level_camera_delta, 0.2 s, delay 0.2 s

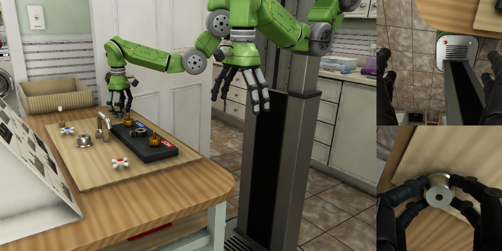R -276 373 1217, 1 100 0, -38 0 -93, 27, tips 18 -22 146, 18 21 146, -18 22 146, -18 -23 146. L 132 208 764, 0 100 0, -61 0 79, 126, tips 18 74 147, 18 -74 147, -18 -74 147, -18 74 147. Base. Camera 406, 0 34 94, 100 -1 0

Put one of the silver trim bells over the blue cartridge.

R501485496500500500483t500508498i500490496m500487496r500514496 L500500500 B500500500
